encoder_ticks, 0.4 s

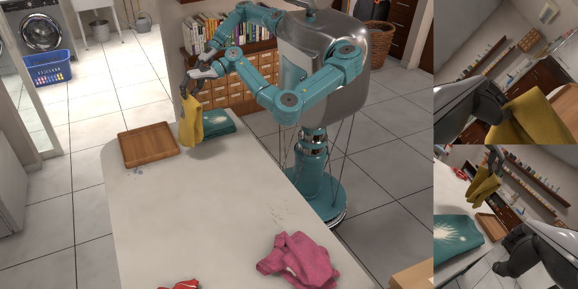R joints 70 87 -69 136 51 -40 43, 461 -274 182, 27 12 -96, 88 37 29, 39, tips 15 20 124, 21 74 125, 4 74 125. L joints 83 20 -67 105 13 -88 68, 625 49 283, 53 0 -85, -85 0 -53, 2, tips 11 -40 123, 18 -57 126, 4 -56 125. Torso joints 273. Base. Camera 873 1139 899, -24 -76 -61, -93 35 -7
2849,3034,1268,3593,2623,1591,2535,39,15,20,124,21,74,125,4,74,125,2997,2277,1281,3241,2194,1046,2821,2,11,-40,123,18,-57,126,4,-56,125,273,0,0,2048

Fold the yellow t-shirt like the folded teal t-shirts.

2850,3031,1268,3594,2621,1587,2537,39,15,20,124,21,73,125,4,74,125,2996,2279,1282,3242,2194,1047,2821,0,18,-66,111,20,-36,117,5,-49,120,273,-45,-92,2048
